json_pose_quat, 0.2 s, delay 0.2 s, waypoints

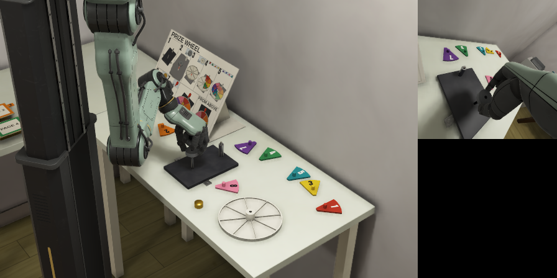R 136 372 93, 0 0 -100, 100 -7 0, 23, tips 20 27 148, 20 83 150, 8 54 76, -13 51 67. Base. Camera 735 -1331 1367, -25 79 -56, 95 30 0
{"arm": {"position": [0.136, 0.372, 0.093], "rotation": [0.002, 0.730, 0.683, 0.000], "gripper": 0.023, "thumb": [0.020, 0.027, 0.148], "index": [0.020, 0.083, 0.150], "middle": [0.008, 0.054, 0.076], "ring": [-0.013, 0.051, 0.067]}, "base": [0.000, 0.000, 0.000]}

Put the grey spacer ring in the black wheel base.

{"arm": {"position": [0.138, 0.372, 0.079], "gripper": 0.008, "thumb": [0.021, 0.042, 0.145], "index": [0.022, 0.069, 0.146]}, "base": [0.001, 0.000, 0.000]}
